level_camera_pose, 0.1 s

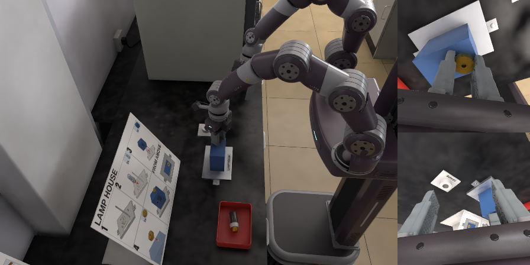R 124 878 1003, -24 93 -28, 75 0 -66, 78. L 34 929 804, 0 100 0, 64 0 77, 26. Base. Camera 1047, -3 74 67, 100 4 0
R531719501476593472575500434078 L508732451500600500564500577026 B500500500

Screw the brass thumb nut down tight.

L509733451500600500592500538000
